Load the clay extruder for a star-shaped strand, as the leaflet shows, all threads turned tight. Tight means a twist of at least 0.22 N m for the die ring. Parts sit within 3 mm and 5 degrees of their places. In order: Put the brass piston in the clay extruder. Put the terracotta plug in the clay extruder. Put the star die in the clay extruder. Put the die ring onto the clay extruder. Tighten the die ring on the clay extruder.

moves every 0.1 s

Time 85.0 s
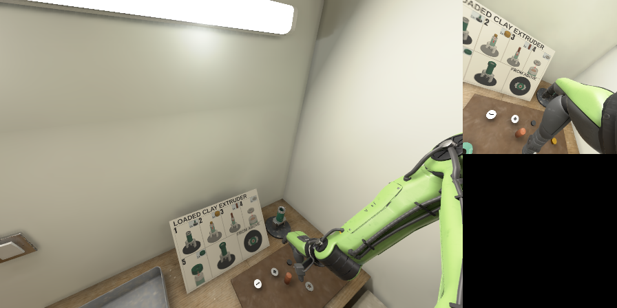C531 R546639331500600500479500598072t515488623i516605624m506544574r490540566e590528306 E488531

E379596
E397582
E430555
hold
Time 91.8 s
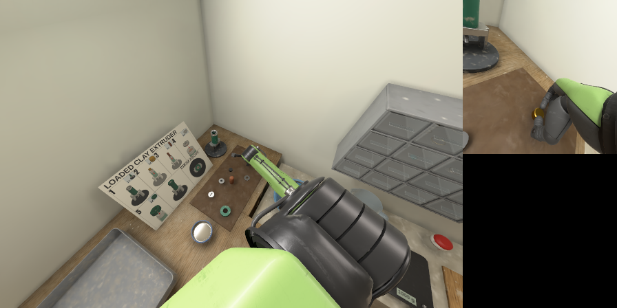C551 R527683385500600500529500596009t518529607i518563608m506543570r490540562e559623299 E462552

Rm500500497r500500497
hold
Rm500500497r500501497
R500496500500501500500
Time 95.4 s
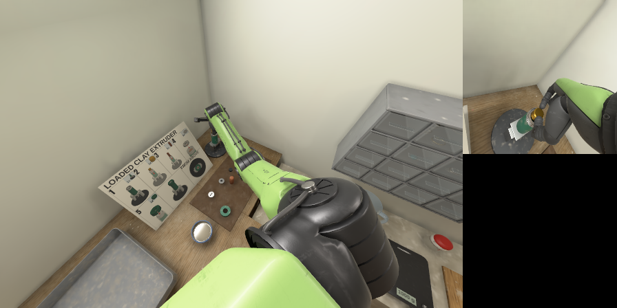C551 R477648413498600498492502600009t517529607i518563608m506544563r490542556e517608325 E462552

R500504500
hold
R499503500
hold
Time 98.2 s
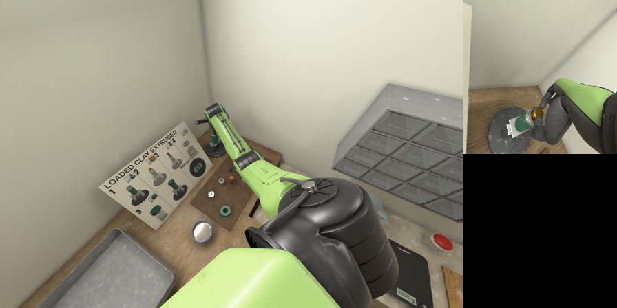C551 R478649413505600499483501598010t517529607i518563608m506544563r490542556e516608325 E462552

hold
R501500501
R500493501t501509495m500501500r500501500
R500485500500501500500
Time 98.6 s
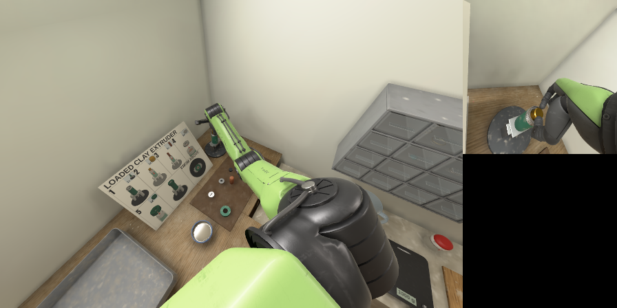C551 R478648413505600499483502598010t517529607i518563608m506545562r490543556e516608325 E462552

R501480500500502500500
R502481500500502500500
R502488500
R501495500
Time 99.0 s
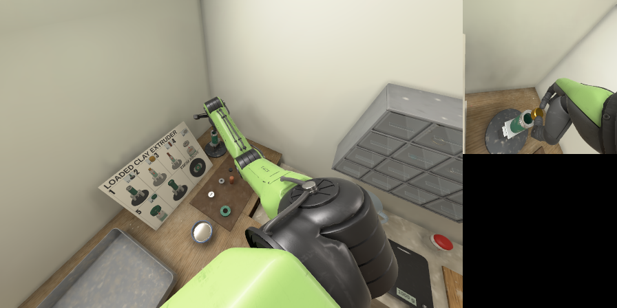C551 R479641413505600499485501599010t518530607i518563609m506545562r490543556e517607326 E462552

R499499499
hold
hold
R499502500500497499500
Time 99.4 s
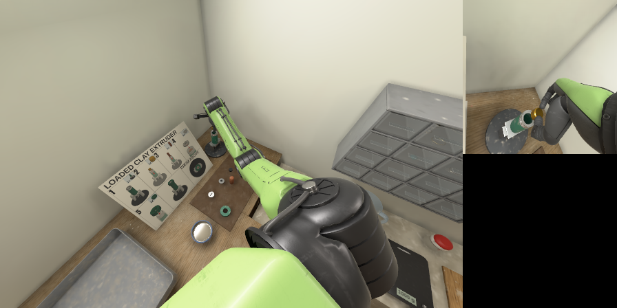C551 R478641412505600499485502599010t518530607i518563609m506545563r490543556e517607326 E462552

R498505500501495498500
R497506500501494497500
R497507499501494497500
R498506499501495497500
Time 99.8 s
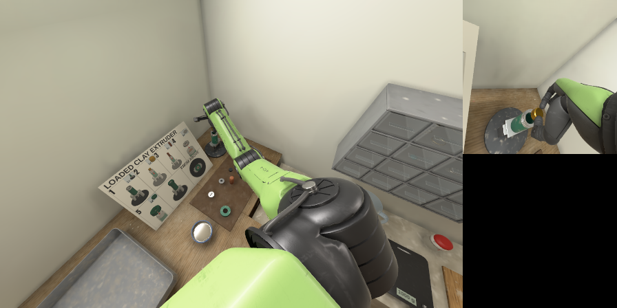C551 R478643413509600501477501597010t518530607i518563609m506545563r490543556e516607326 E462552

R499506499501496498500
R500507500
R500508499500499499500
R500506499
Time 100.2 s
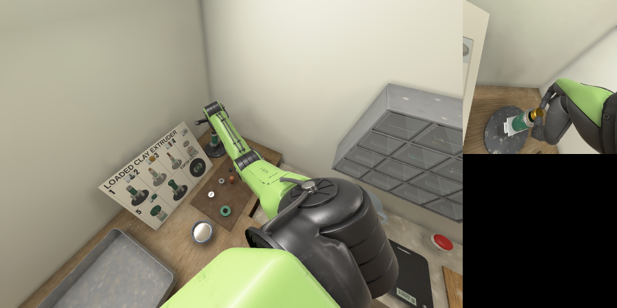C551 R478647412511599502473501596010t518530607i518563609m506545563r490543556e516608325 E462552

R499505500
R499505500500500500500
R500505500
R500503500
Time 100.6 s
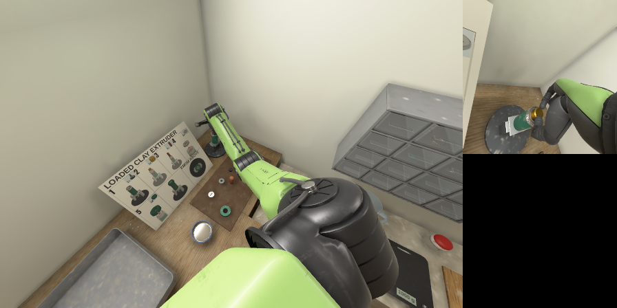C551 R478649413511599502473501596010t518530607i518563608m506545563r490543556e516608325 E462552

hold
hold
R499500500
hold
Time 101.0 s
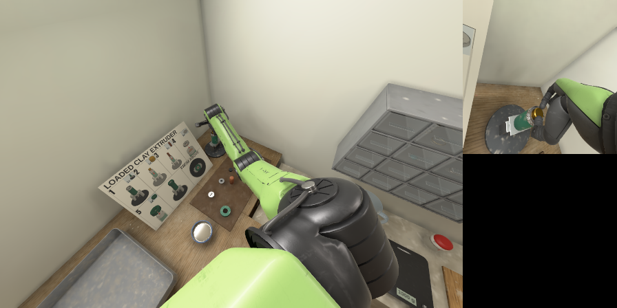C551 R478649412511599502473501596010t518530607i518563609m506545563r490543556e516608325 E462552

hold
R499499500
hold
R499499499
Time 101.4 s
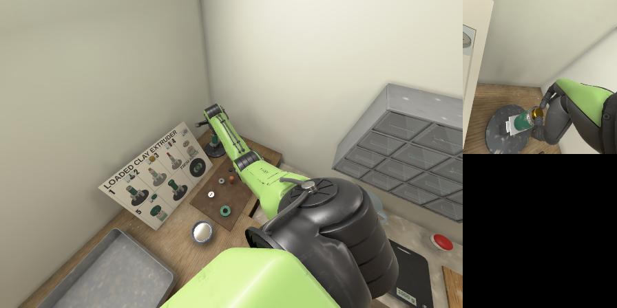C551 R477649412511599502473501596010t518530607i518563609m506545563r490543556e516608325 E462552

R499499499
hold
R499500500500500500500t500506498i501492497
R501500500t500502500
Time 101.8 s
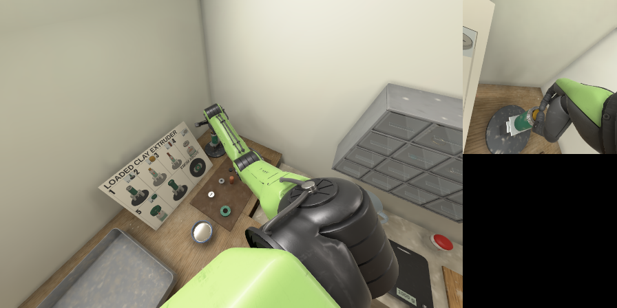C551 R477649412511599502473501596000t518538603i520554604m506545563r490543556e516608325 E462552

R501500500t499495504i499503504m500498506r500498505
Rt499499503i499499503m500498512r500497510
R500501500t500501502
R500502500i501496500
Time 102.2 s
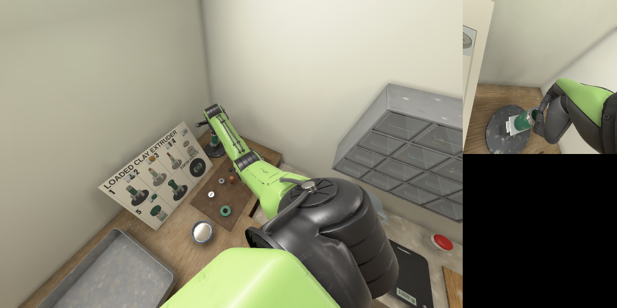C551 R477649412511599502473501596000t518537606i519553608m506543573r490540564e516608325 E462552

Rt500505500i500497500
Rt500504500
Rt500504500i500499500
R500497499t500492500i499510500
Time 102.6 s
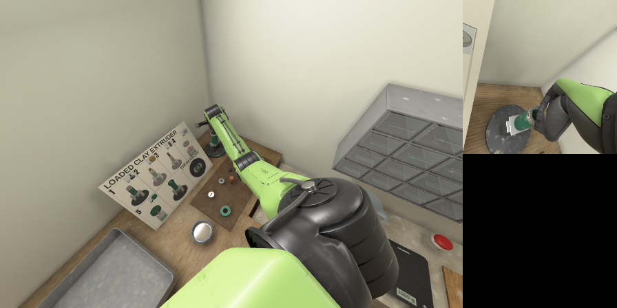C551 R477650412511599502473501596000t518540607i519552608m506543574r490540566e516608325 E462552

R501491498500501500500t499484500i498518499
R503485496500503501500t499484500i498519499
R505482493500506502500t499488501
R508483488501508504500t499494500
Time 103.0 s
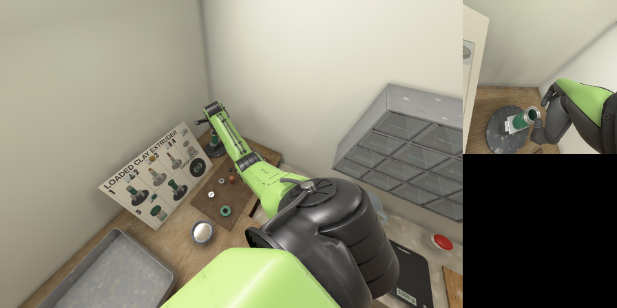C551 R479644411509600501477501597018t517524607i517571607m506543574r490540566e518609324 E462552

R511486483504509506500
R515491477507508507500t500499499
R518496472510506509500
R521501468512505510500
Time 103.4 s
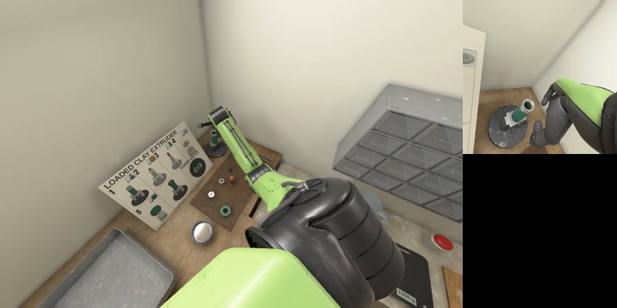C551 R484640402499599511489489599022t516521606i517573607m506543574r490540566e530618316 E462552

R523505466511504512500
R523508464510504513500
R524509463509502514500
R526510461507500515500
